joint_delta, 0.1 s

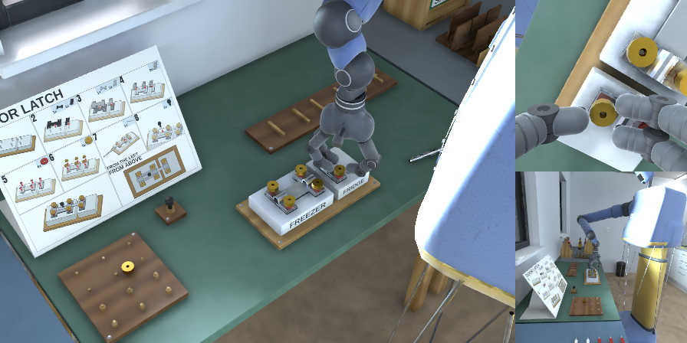R joints 72 49 -112 132 -69 -32 162, 426 -229 76, 0 1 -100, 99 11 0, 21, tips 0 -22 159, 15 21 161, -15 21 160. Torso joints 877. Base. Camera 48 766 1111, 36 -61 -71, -86 -52 1

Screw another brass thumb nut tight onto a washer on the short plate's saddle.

R510496488500505502272499t500500500i500500500m500500500 B500500500
